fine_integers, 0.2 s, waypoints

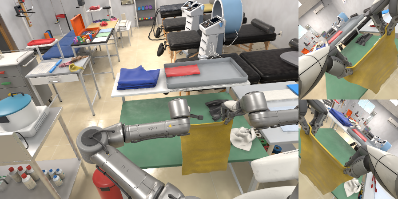R 569 -51 357, 9 2 -100, 97 21 9, 0, tips 17 43 135, 25 54 136, 2 52 136, -11 49 131. L 577 145 358, 8 -3 -100, -95 30 -9, 0, tips 17 -43 135, 27 -54 136, 5 -54 136, -11 -51 132. Base. Camera -134 304 1028, 82 1 -57, -6 -99 -10
56867,-5086,35744,19353,24012,1035,0,1725,4308,13472,2509,5417,13573,237,5156,13584,-1121,4925,13088,57725,14514,35779,-18225,24973,-1123,0,1724,-4313,13491,2658,-5385,13567,510,-5358,13646,-1120,-5117,13158,0,0,0

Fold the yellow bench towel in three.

57163,-5121,35662,19344,24014,1026,0,2225,8006,11576,1922,3140,12482,538,4122,13013,-1098,5179,13179,58064,14573,35688,-18221,24970,-1115,0,2225,-8115,11492,1858,-3189,12465,542,-4032,12928,-1120,-5192,13152,3,-1,0
